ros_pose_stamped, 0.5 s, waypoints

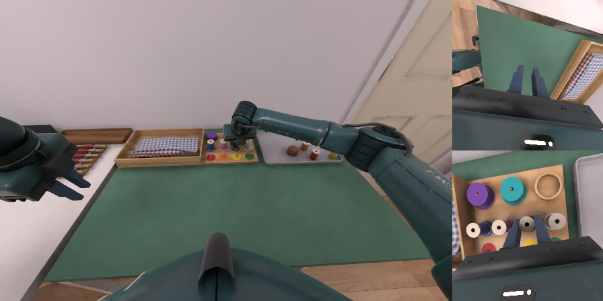R 603 -66 48, 50 4 -87, 9 -100 1, 27. L 317 312 152, 15 0 -99, 99 0 15, 18. Base. Camera 113 -4 436, 75 -3 -66, -4 -100 0
right_pose: {position: {x: 0.6027, y: -0.0658, z: 0.0476}, orientation: {x: -0.965, y: -0.047, z: -0.260, w: 0.007}}
right_gripper: {position: 0.0266}
left_pose: {position: {x: 0.3174, y: 0.3118, z: 0.1519}, orientation: {x: 0.705, y: 0.705, z: 0.052, w: 0.052}}
left_gripper: {position: 0.0182}
base: {forward: 0.0000, left: 0.0000, turn_left: 0.000}

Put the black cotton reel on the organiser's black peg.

right_pose: {position: {x: 0.6017, y: -0.0658, z: 0.0470}, orientation: {x: -0.965, y: -0.047, z: -0.259, w: 0.007}}
right_gripper: {position: 0.0416}
